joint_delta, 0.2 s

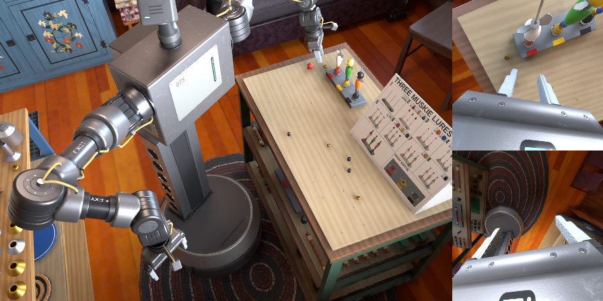R joints -41 122 21 131 -56 3 149, 365 -430 241, 0 0 -100, 0 -100 0, 110. L joints 99 122 -116 110 -58 -14 -82, 188 679 131, 26 12 -96, 41 -91 0, 43. Torso joints 808. Base. Camera 857 -604 1355, -44 41 -80, 76 64 -9

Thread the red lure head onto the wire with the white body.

R498500500500501498500500 L514533471465524515426500 T501
